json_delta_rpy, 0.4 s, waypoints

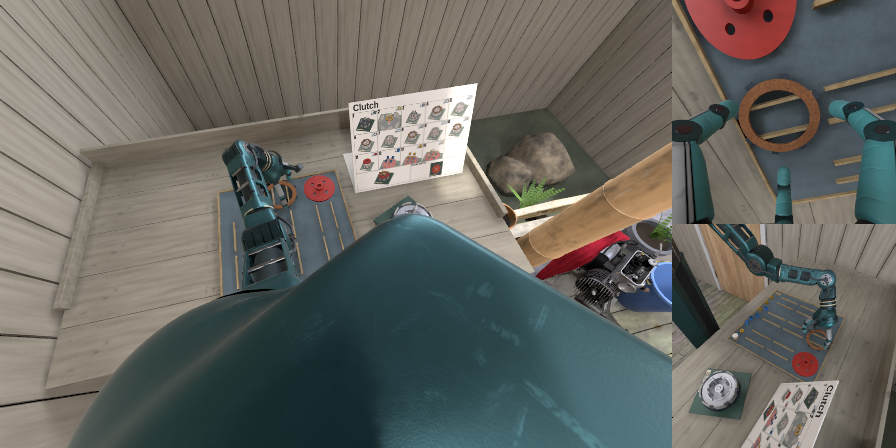R 532 -324 57, 0 0 -100, -10 100 0, 116, tips 0 -66 152, 57 33 152, -58 33 152. Base. Head -53 63. Camera 69 -50 776, 28 -36 -89, -79 -61 0

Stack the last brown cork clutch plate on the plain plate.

{"arm": {"position": {"x": 0.9, "y": 0.5, "z": -3.1}, "rotation": {"roll": 0.0, "pitch": -0.5, "yaw": 0.2}, "grip": 0.78, "thumb": {"thumb_x": 0.0, "thumb_y": -0.2, "thumb_z": 0.0}, "index": {"index_x": -0.4, "index_y": 0.0, "index_z": 0.0}, "middle": {"middle_x": 0.1, "middle_y": -0.5, "middle_z": 0.0}}, "base": {"forward": 0.2, "left": 0.0, "turn_left": 0.0}, "head": {"pan": 0.1, "tilt": 0.0}}
